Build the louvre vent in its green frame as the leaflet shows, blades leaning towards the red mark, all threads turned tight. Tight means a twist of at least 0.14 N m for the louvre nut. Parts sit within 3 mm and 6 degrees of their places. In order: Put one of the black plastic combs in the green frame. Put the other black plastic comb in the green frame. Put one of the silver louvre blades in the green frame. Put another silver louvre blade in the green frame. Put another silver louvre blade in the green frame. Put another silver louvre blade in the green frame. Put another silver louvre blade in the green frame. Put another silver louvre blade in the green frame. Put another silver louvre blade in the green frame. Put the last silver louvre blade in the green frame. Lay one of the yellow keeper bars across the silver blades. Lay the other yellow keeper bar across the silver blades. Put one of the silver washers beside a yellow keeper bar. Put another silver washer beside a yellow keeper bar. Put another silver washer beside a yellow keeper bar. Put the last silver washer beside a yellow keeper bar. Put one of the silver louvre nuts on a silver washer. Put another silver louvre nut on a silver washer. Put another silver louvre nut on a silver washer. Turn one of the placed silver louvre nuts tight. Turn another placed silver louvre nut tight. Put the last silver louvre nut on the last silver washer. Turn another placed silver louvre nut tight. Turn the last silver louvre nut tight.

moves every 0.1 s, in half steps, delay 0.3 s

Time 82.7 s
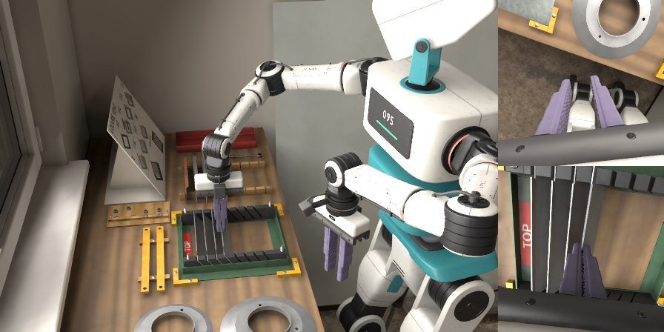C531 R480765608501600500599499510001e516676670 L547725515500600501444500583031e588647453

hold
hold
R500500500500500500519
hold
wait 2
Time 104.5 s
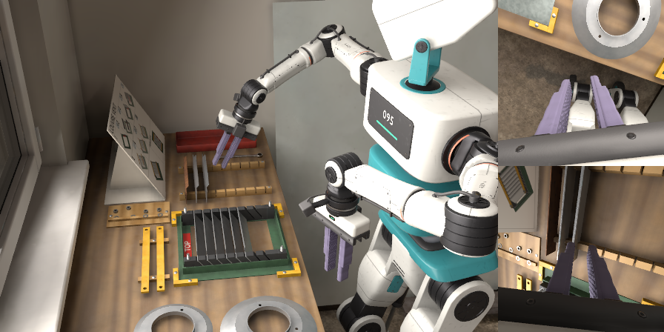C531 R473751682454589494588546510020e568663713 L547725515500600501444500583031e588647453

R484522558500500512500
R496532524
R498520506501500503500
hold
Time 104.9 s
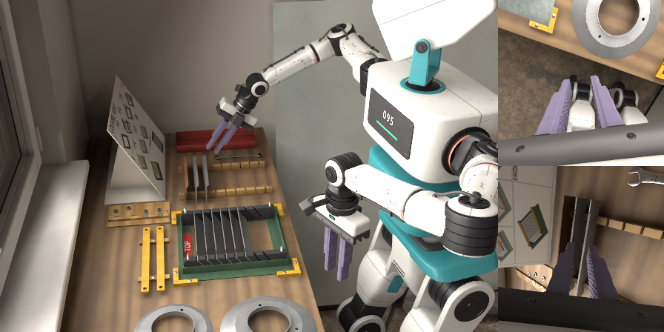C531 R468753701443582493582557509020e573663714 L547725515500600501444500583031e588647453

hold
R501500498
R500502496
R496508483
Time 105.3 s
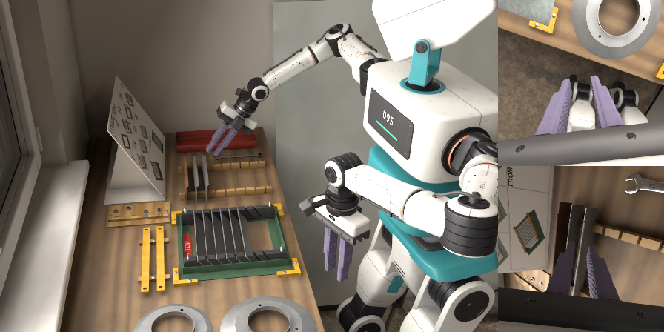C531 R468755702442581493581558509020e572663714 L547725515500600501444500583031e588647453

R493514470
R489522457501500503500
R486526448
R486526455501500503500
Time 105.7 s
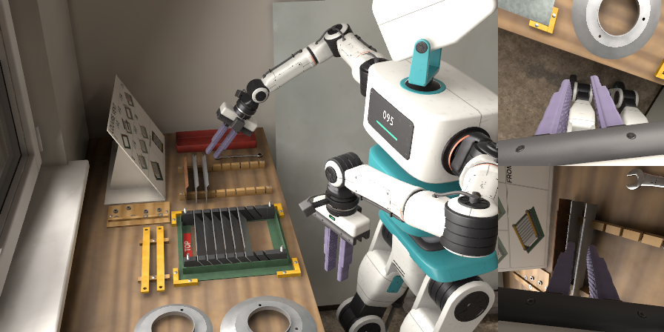C531 R467757698442582493581558510020e570663713 L547725515500600501444500583031e588647453

R486522470
R489520481
R489518488
R494510494
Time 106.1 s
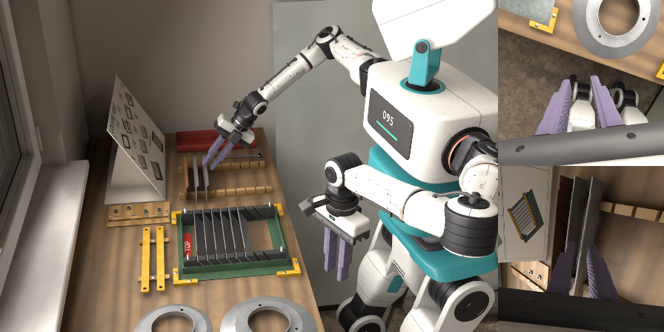C531 R465762690441580493580560510020e564664712 L547725515500600501444500583031e588647453

R498504496
R500500500
hold
R500500500500500500480
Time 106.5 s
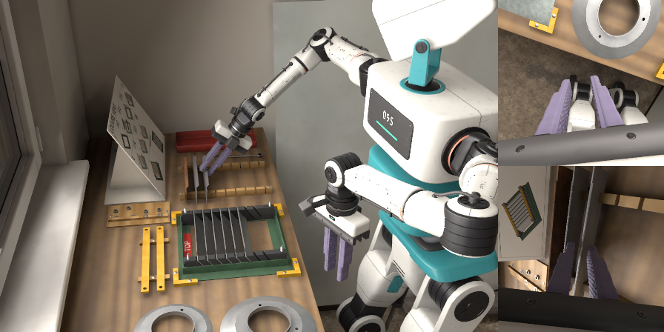C531 R463765687441580493580560510020e560665711 L547725515500600501444500583031e588647453

R500500500
hold
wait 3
R502498501
R502484501
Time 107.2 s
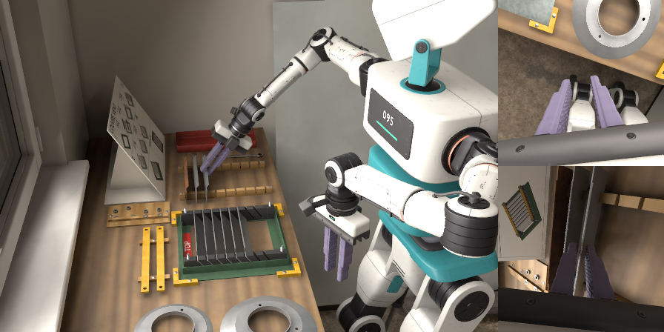C531 R463765687441580493580560510003e560665711 L547725515500600501444500583031e588647453

R502466501500500500500
R501446498
R502432494
R506424476500500496500
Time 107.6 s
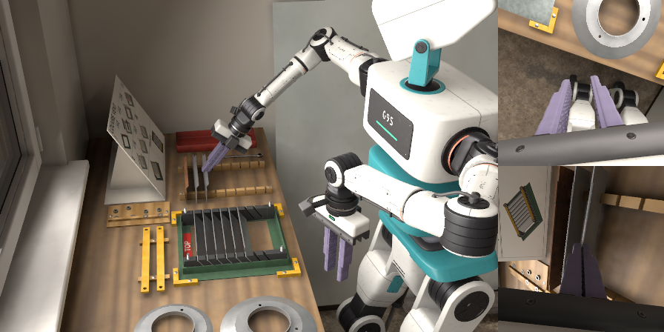C531 R463763688441580494580560510001e562665711 L547725515500600501444500583031e588647453

R514428452500500488500
R526460419500500481500
R535492391502500475500
R538508379504500472500
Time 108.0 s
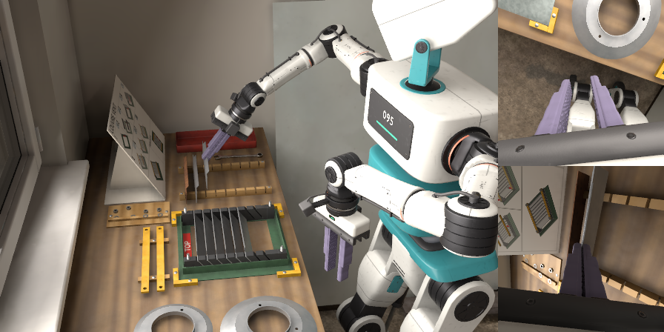C531 R464748684443582494581558509001e568663713 L547725515500600500444500583031e588647453

R539510377504500472500e412500470
R541508379501500472500e407494459 Le499496502
R542506380501500472500e405492448
R541506381504500472500e403494437
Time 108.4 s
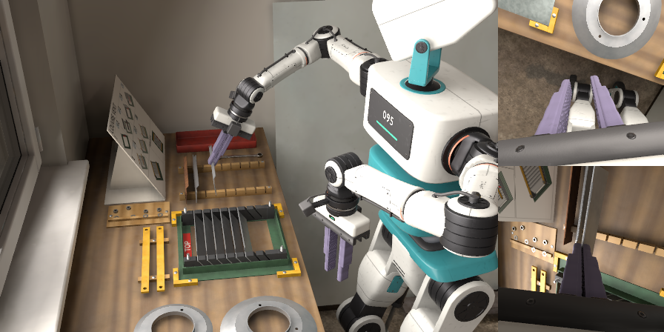C531 R472746661459591496591541511001e554664708 L547725515500600500444500583031e588647453

R542508380502500471500e402496427
R541506381501500472500e408496417
R541506386503500473500e419500412
R533514405502500478500e437504421
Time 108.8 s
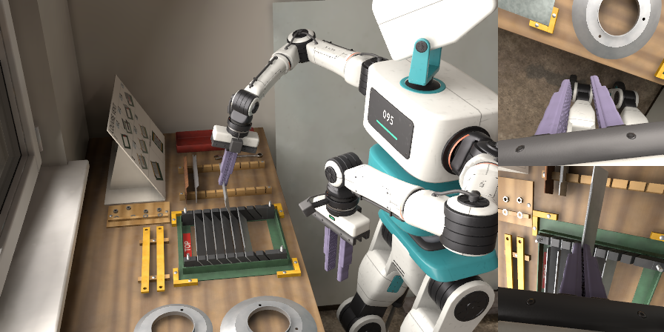C531 R482747635479598499597521511001e533662694 L547725515500600500444500583031e588646453

R525522428501500484500
R513528461499500490500
R504530486
R501520498
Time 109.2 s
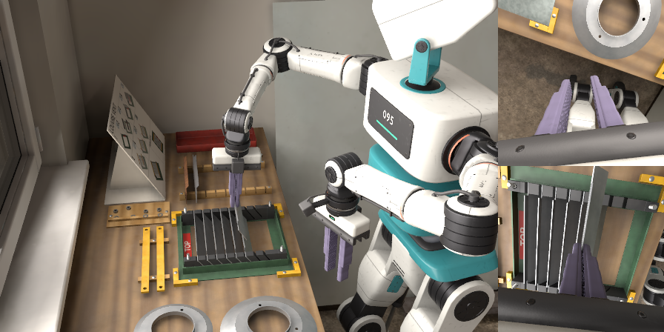C531 R490750612498600501599502511001e518663677 L547725515500600500444500583031e588646453

hold
hold
hold
R502500501497500501500
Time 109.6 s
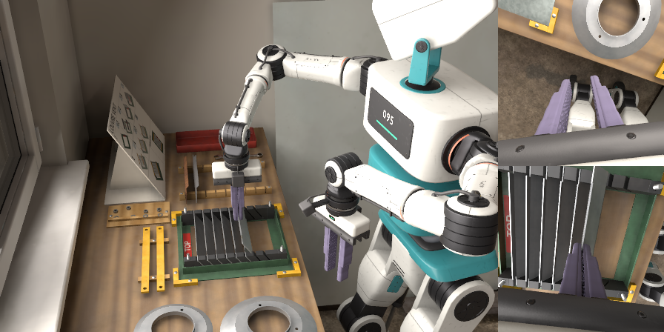C531 R491755609501600501599499511001e517665675 L547725515500600500444500583031e588646453

R505502503
R508508503497500501500
R509512501
R509514501496502500500
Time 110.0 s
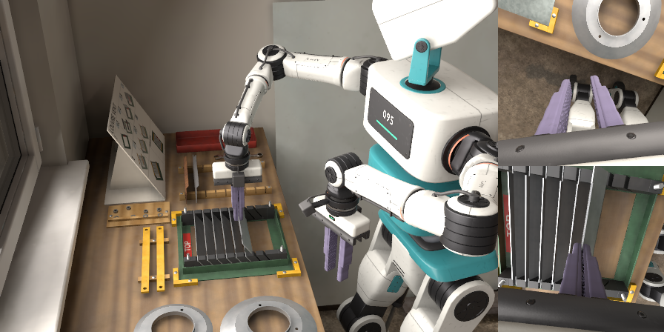C531 R492755609500600500599500511001e518665676 L547725515500600501444500583031e588646453

R512516500496504500500
R513520501496502500500
R515522503496502500500
R511518505
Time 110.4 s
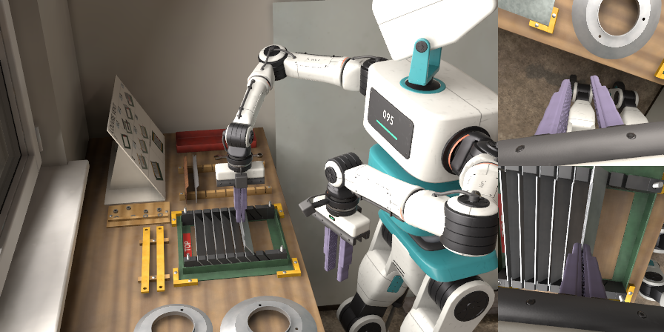C531 R493757609500600498599500510001e519666677 L547725515500600501444500583031e588646453

R509514508
R507512504
R509512501500498500500
R508512498504496500500
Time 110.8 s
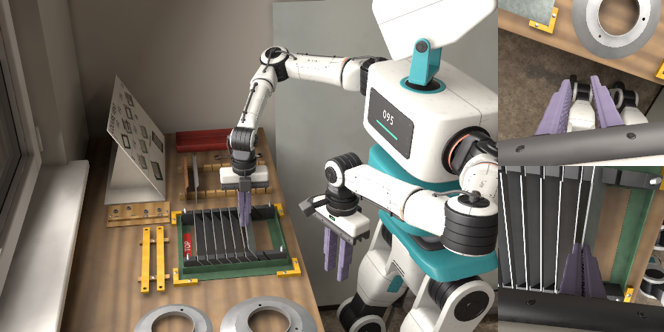C531 R497762610501600496600500508001e521669680 L547725515500600501444500583031e588646453

R508512498506494502500
R507510497504496500500
R505508496503496499500
R504506498502498501500
